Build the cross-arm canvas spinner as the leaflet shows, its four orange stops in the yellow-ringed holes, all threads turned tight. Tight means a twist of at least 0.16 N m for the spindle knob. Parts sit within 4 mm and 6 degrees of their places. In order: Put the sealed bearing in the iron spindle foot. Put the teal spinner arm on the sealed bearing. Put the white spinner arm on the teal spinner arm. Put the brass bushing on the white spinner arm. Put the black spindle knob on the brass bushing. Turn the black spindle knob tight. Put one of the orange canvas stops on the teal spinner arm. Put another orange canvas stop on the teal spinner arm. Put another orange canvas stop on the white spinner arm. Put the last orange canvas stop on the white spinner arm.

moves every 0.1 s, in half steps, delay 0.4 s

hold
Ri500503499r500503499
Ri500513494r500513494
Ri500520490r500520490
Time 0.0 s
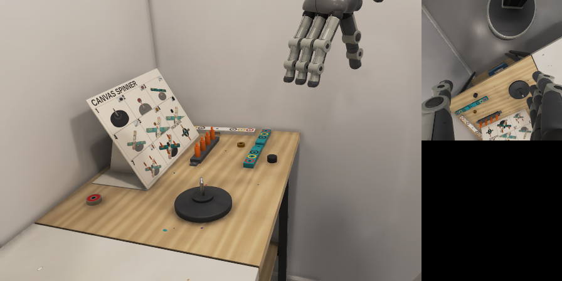C523 R559538432500600500420500441152t500408676i530590678m500590678r470590678e577451336

Ri500527483r500527483
Ri500521485r500521485
Ri500514489r500514489
Ri500507494r500507494
hold
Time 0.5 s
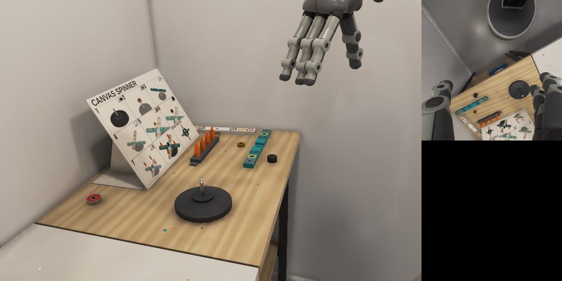C523 R559538432500600500420500441152t500408676i530606671m500590678r470606671e577451336

Rt500501500m500499500
R492498499500498500500t500509500m500491500
R482494495500494500500t500512500m500488500
R463496491500486500500t500511499m500489499
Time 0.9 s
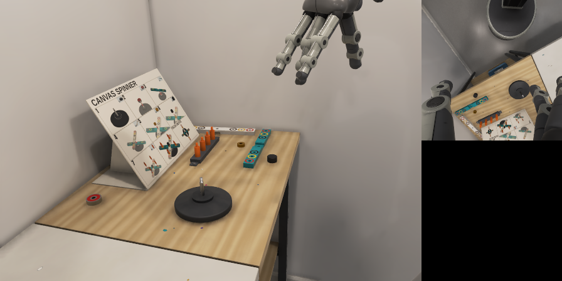C523 R559538432500600500420500441152t500407676i530624657m500590678r470624657e577451336

R442502485500478500500t500509499m500490499
R418512482500472500500t500507500m500489500
R400520479500466500500t500507500m500488500
R392524476500462500500t500507500m500488500
R392526476500462500500t500507500m500488500
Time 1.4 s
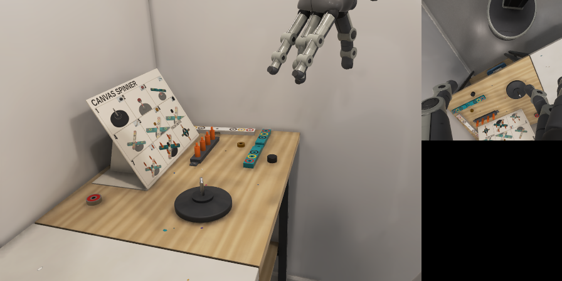C523 R555537431500600500423500436136t500419676i530625657m500578678r470625657e577451336

R393530474500462502500t500508500m500488500
R392534476500462502500t500508500m500488500
R392534476500464502500t500509500m500488497
R391536474500462502500t500509499m500488491
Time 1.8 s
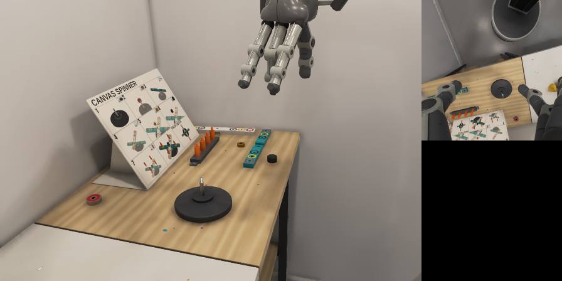C523 R534541426500600500441500419113t500427676i530625657m500564678r470625657e573452338

R393540474502462500500t500510499m500487485
R396542477502464500500t500510500m500489486
R396544477500464502500t500510500m500496492
R398548477500464502500t500511494m500497496
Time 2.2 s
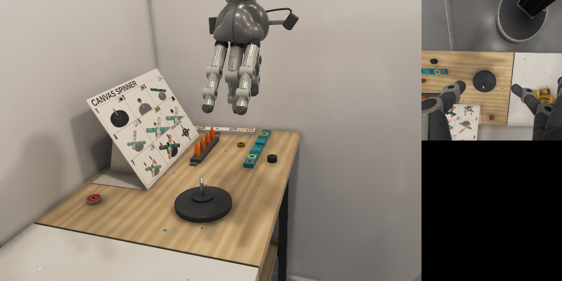C523 R510548421500600499467500406090t500436676i530625657m500549677r470625657e566454344

R400552477500464502500t500512490
R400556477502466502500t500512485
R406562480502468502500t500511490m500498500
R412570481500468502500t500510498i500496503m500489496r500496503
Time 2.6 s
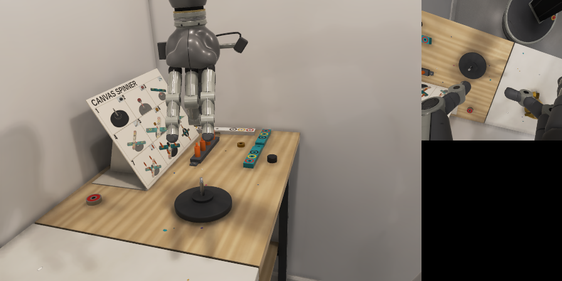C523 R487558415501600500495500400064t500446676i530625657m500534661r470625657e556460352

R428572483500474502500t500496504i500501500m500500501r500501500
R449570488502482502500t500498499i500501499m500503501r500501499
R471556494502490502500t500500495
R488540498t500502495
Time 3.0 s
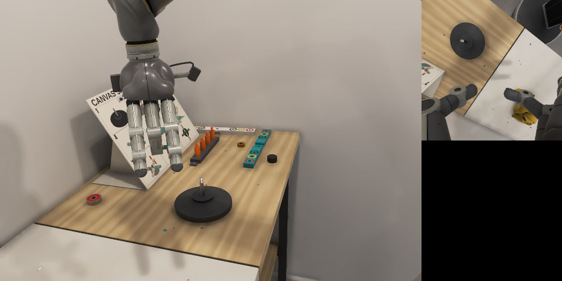C523 R465570410501600500522500402047t500462662i530625657m500532660r470625657e543469360

R498522502t500502497
R502508500500500502500
Rt500500499
hold
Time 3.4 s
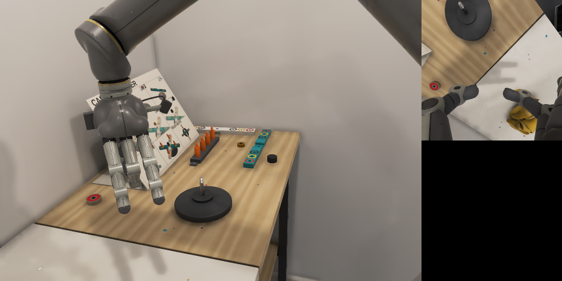C523 R452585407501600500536499407045t500464661i530624657m500532660r470624657e533479365

hold
B500500497
B500500488
B500500476
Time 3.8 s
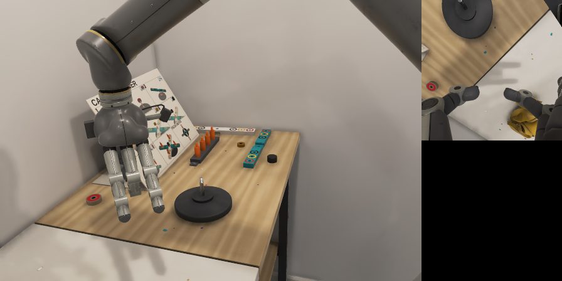C523 R452588407500600500536500407044t500465658i530624657m500532660r470624657e533480366

B500500465
R502500502 B500500455
R502500502 B500500446
B500500438
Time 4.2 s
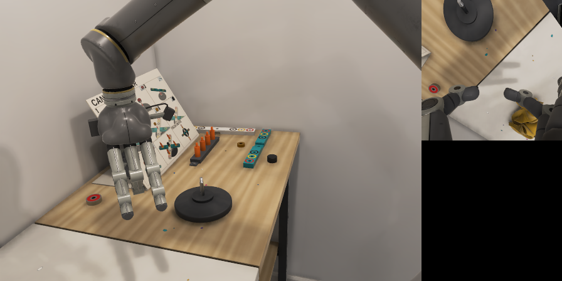C523 R455588410500600500534500406044t500465658i530624657m500532660r470624657e534480367

R502498502 B500500432
B500500427
R502500500 B500500425
B500500423
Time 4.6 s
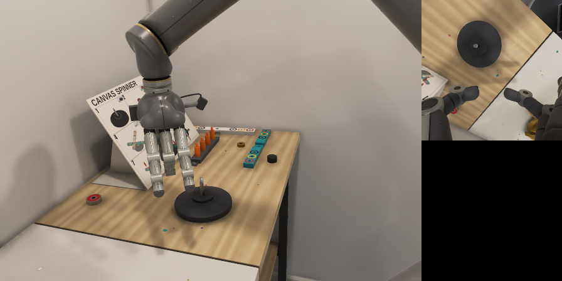C523 R472588429500600500520500402044t500465658i530624657m500532660r470624657e543480374

B500500424
B500500426
B500500431
B500500437
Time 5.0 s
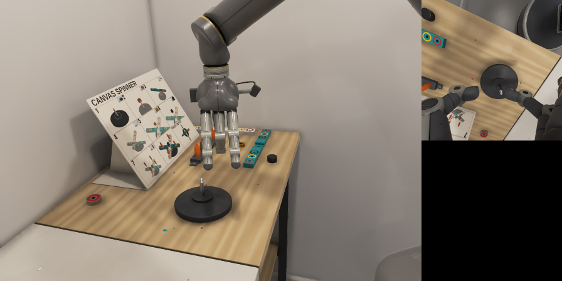C523 R504588453500600500497500400044t500465658i530624657m500532660r470624657e560480383

B500500444
B500500453
B500500463
R496500499 B500500473
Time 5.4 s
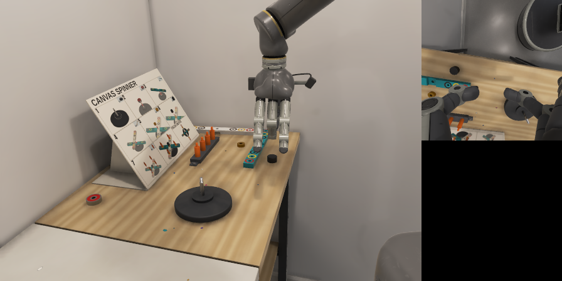C523 R540588468500600500475500403044t500465658i530624657m500532660r470624657e580480387

B500500485
R496500499 B502500493
B512500490
R500500500 B527499478
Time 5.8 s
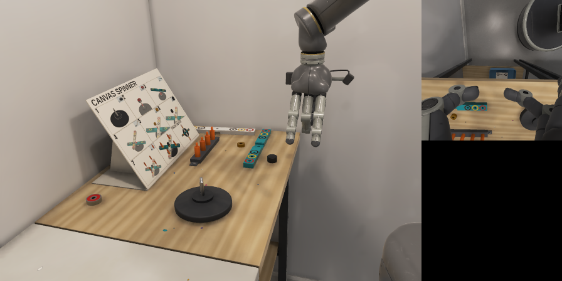C523 R563588473499600500463500407044t500465658i530624657m500532660r470624657e592480388

B541499466
R507504505 B551498460
B555498456
B553498456
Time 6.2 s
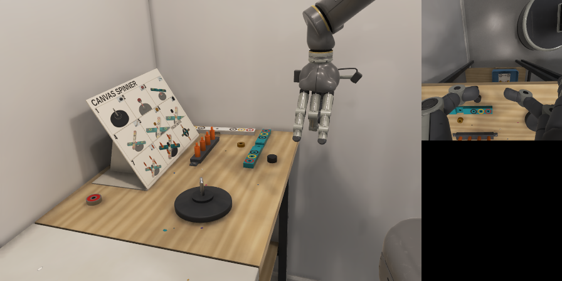C523 R568587477500600500459500409044t500465658i530624657m500532660r470624657e596480390

B546498461
R500498498 B536499470
B522499483
R494498497 B508500495
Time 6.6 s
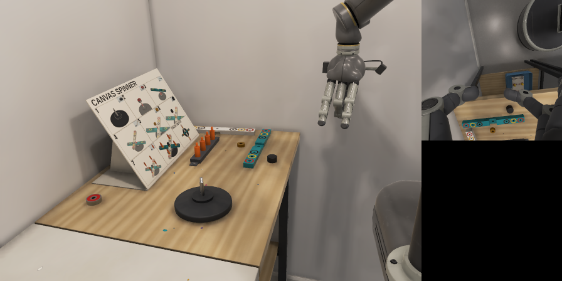C523 R596588501500600500448500415044t500465658i530624657m500532660r470624657e610479409

B501500507
B502500517
B506500526
R500502502 B509500535
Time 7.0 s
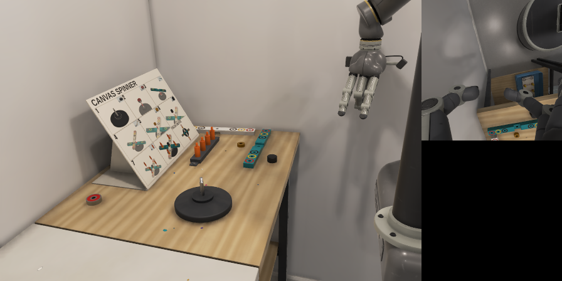C523 R615588514499600500441499419044t500465658i530624657m500532660r470624657e623480423

B511500544
R496498499 B513500552
B514501558
B516501565
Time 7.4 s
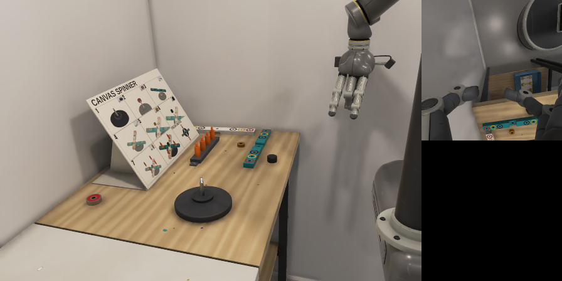C523 R604588515500600500446500416044t500465658i530624657m500532660r470624657e620480425

R498500500500498498500 B517501569
R498500500 B518501574
R498500500500500500500 B519501577
B520501580
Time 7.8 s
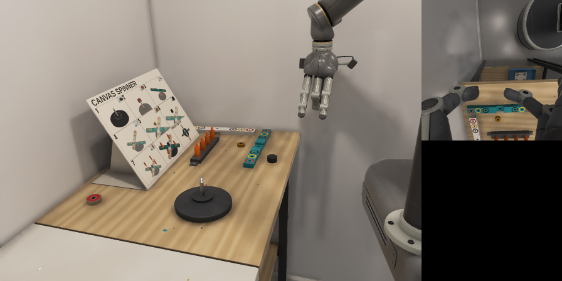C523 R576588519500600500461500408044t500465658i530624657m500532660r470624657e608480432

B520501581
B520501581
B519501579
B518501577
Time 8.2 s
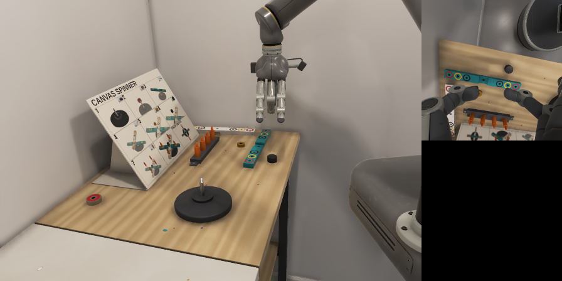C523 R538588517500600500483500401044t500465658i530624657m500532660r470624657e589480439

B518501573
B517501568
B515501562
R502500500 B513501556
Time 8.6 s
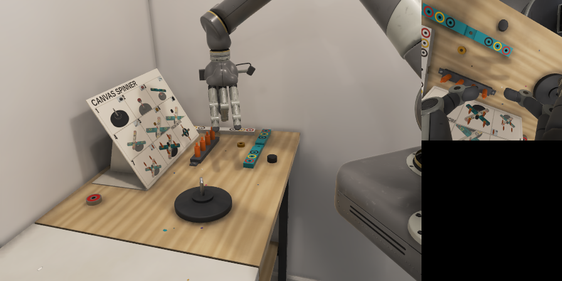C523 R499588505500600500507500400044t500465658i530624657m500532660r470624657e567480442

B512501548
B510501539
R502500502 B508501529
B505500520
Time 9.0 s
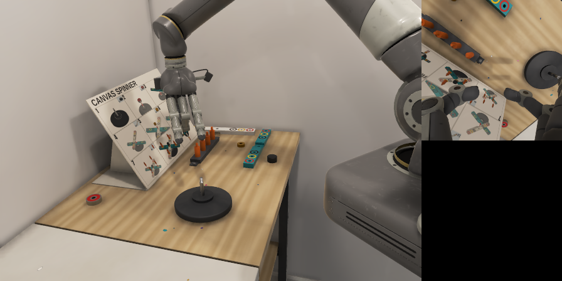C523 R470588488500600500527500404044t500465658i530624657m500532660r470624657e548480440

B503500511
R504498503
hold
hold
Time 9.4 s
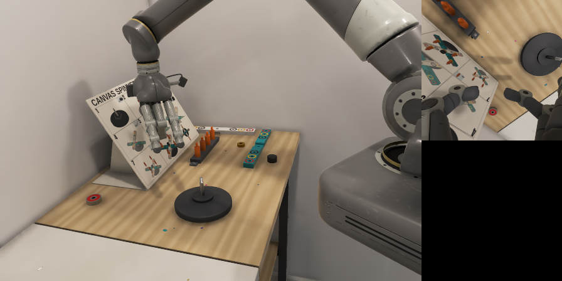C523 R455588477500600500538500407044t500465658i530624657m500532660r470624657e537480437

hold
hold
R497496490
R494494475
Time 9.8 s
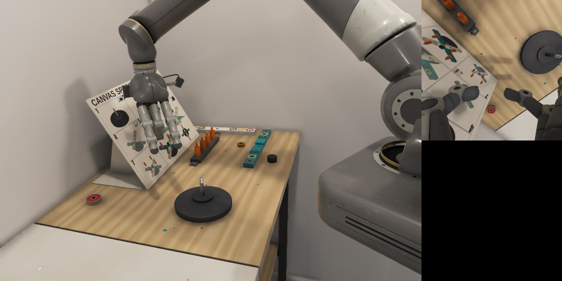C523 R454588476500600500539500408044t500465658i530624657m500532660r470624657e536480437

R485498453
R475504436500502500500
R462512418
R449518408500502500500
R436528410500504500500
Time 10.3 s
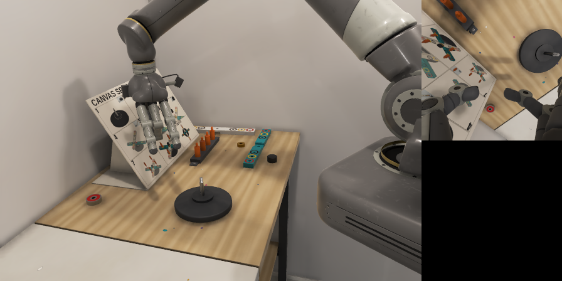C523 R453587473500600500539500408044t500465658i530624657m500532660r470624657e536479436

R426536422500504500500
R415546447500504500500
R407554474500504502500
R410560509500504502500
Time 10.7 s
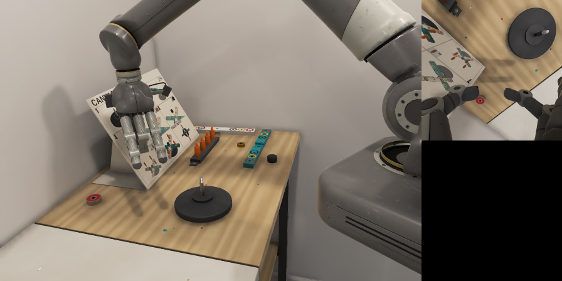C523 R445590456500600500538500407044t500465658i530624657m500532660r470624657e531479430

R420560535500504502500
R436554547
R453548548
R472538536
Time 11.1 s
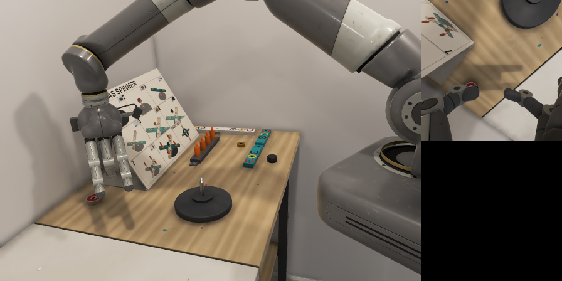C523 R427599444501600500534500406044t500465658i530624657m500532660r470624657e516491426

R487528520
R497514510
hold
R502500502500502500500
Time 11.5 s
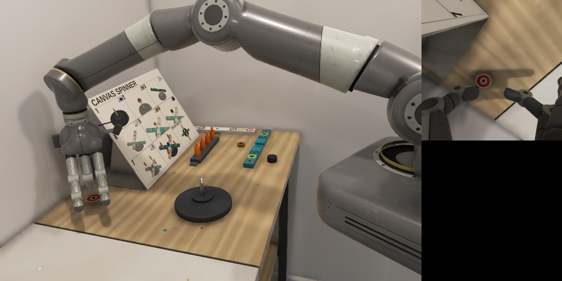C523 R412611452501600499533499405044t500465658i530624657m500532660r470624657e503514427

hold
hold
R500504500
R500512502
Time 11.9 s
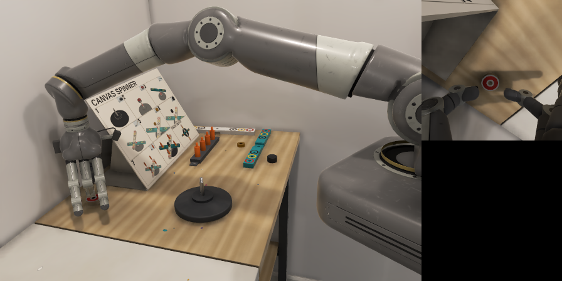C523 R411615455500600500533500405044t500465658i530624657m500532660r470624657e502520428

R500522502
R500528502
R498526500
R500522500
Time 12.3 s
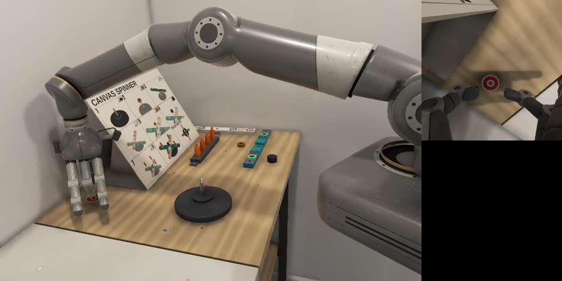C523 R411616455500600500532500405044t500465658i530624657m500532660r470624657e502520427

R500516500
R500508500
R500504500
hold
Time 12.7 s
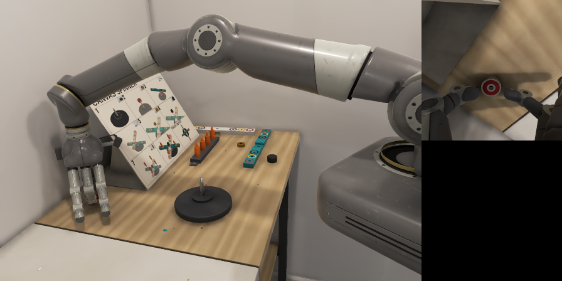C523 R410621455500600500532500405044t500465658i530624657m500532660r470624657e501524428

hold
Rt500506500m500496500
Rm500495500
Rt500506500m500495500
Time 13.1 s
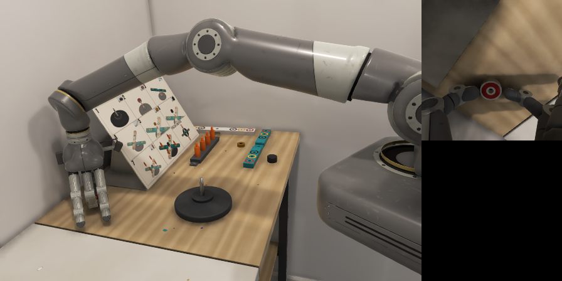C523 R410624455500600500532500405044t500465658i530624657m500532660r470624657e501525428

Rt500504500m500495500
Rt500498500m500495500
Rt500499499i500500501m500498499r500500501
Rt500501499i500496504m500496498r500496504
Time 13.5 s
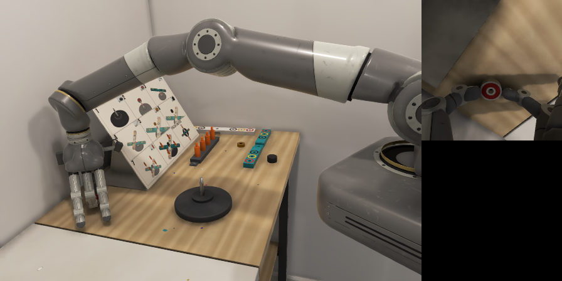C523 R410624455500600500532500405036t500469658i530624657m500529660r470624657e501525428

Rt500503499i500494505r500494505
Rt500504499i500493506m500496499r500493506
Ri500493505r500493505
Rt500504499i500493505r500493505
R500500500i500494505m500495498r500494505
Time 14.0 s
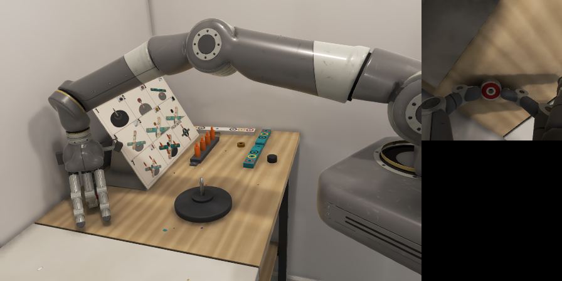C523 R410624455500600500532500405033t500469658i530624658m500526660r470624658e501525428

Rt500505498i500493505m500494498r500493505
R500500500m500493498
R500492500t500506497i500498501m500492497r500498501
R502482500i500496503m500491497r500496503
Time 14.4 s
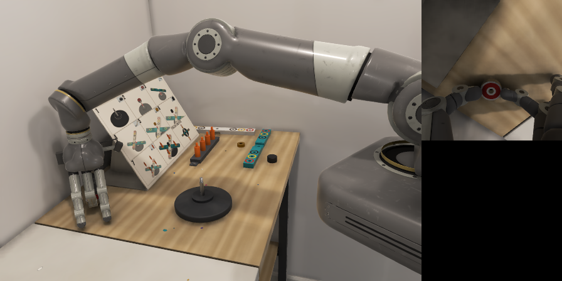C523 R410624455500600500532500405032t500470658i530615665m500526660r470615665e501525428

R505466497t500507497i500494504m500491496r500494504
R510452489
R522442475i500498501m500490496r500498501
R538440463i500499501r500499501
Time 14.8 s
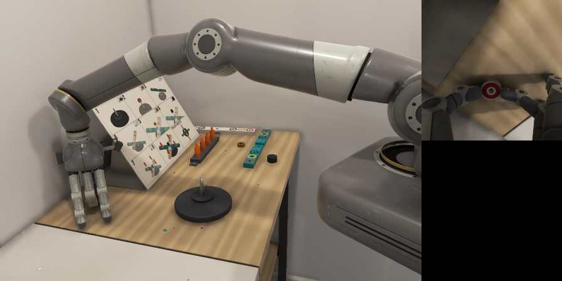C523 R410623455500600500532499405031t500471658i530609669m500525660r470609669e501525428

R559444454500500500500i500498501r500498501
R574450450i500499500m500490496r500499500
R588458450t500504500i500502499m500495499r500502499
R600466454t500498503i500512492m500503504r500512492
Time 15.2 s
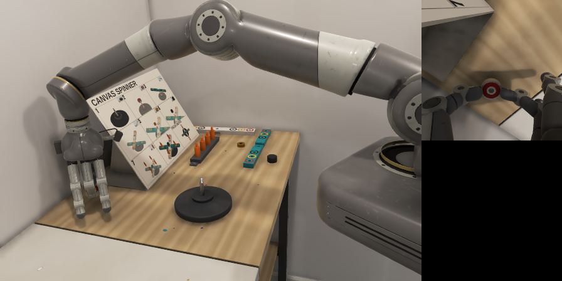C523 R413614452500600500532500405031t500471658i530603673m500525660r470603673e504514428

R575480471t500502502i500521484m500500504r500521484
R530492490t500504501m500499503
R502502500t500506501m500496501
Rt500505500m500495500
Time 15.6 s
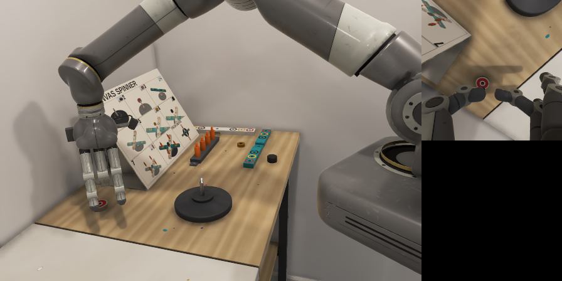C523 R428603442499600501532501405014t500477655i530603673m500515656r470603673e516490426

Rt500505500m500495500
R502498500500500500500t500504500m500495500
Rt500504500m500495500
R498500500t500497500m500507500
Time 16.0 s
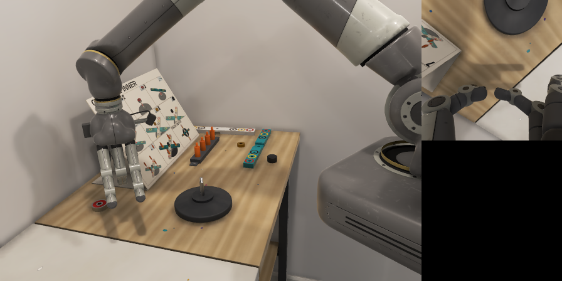C523 R438600438499600500532500405011t500480658i530618662m500514660r470619662e523482424

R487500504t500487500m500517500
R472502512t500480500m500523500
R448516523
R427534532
